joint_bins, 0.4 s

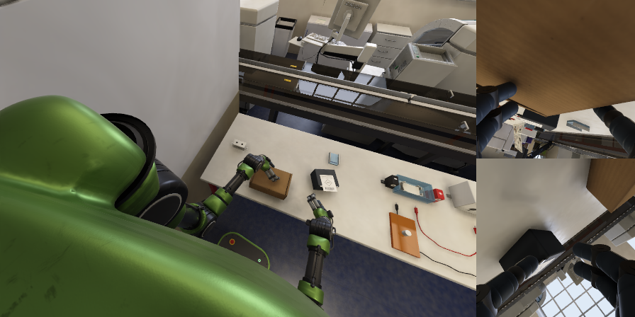R joints -4 -19 103 -27 -46 -41, 517 -185 101, 81 34 -47, -4 84 54, 37, tips 0 -27 146, 12 26 147, -12 26 147. L joints -8 -1 91 3 -44 -120, 562 69 89, 24 -64 -73, 81 55 -21, 81, tips 0 49 146, 12 -49 146, -12 -48 147. Torso joints 840. Base. Camera 89 35 931, 45 27 -85, 52 -86 0

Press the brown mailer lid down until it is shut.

156 148 116 187 96 143 75 128 128 128 128 128 128 128 128 128 128 128 128 128 128 128 157 128 128 128 128 129 129 128 128 128 128 128 128 128
